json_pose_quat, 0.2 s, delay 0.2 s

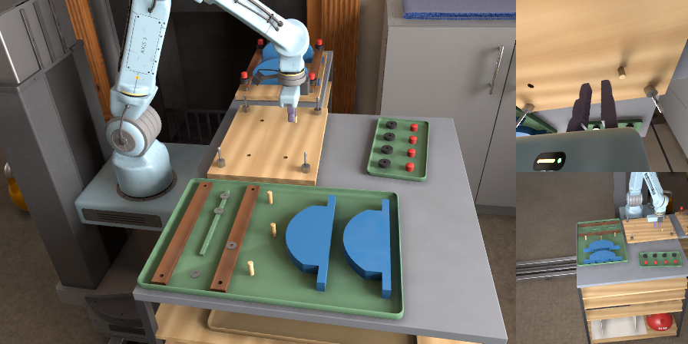R 458 102 61, 0 0 -100, -1 100 0, 16. Base. Camera 638 -971 654, -21 79 -58, 98 21 -6
{"arm": {"position": [0.458, 0.102, 0.061], "rotation": [0.000, 0.007, -1.000, 0.001], "gripper": 0.016}, "base": [0.000, 0.000, 0.000]}

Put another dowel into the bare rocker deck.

{"arm": {"position": [0.456, 0.001, 0.065], "rotation": [0.001, 0.007, -1.000, 0.001]}}
